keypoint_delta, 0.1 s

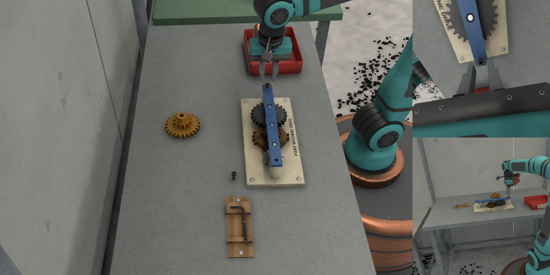R 145 853 1024, 0 100 0, -100 0 0, 22. Camera 971, -3 73 68, 100 4 0

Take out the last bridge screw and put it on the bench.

R500506500
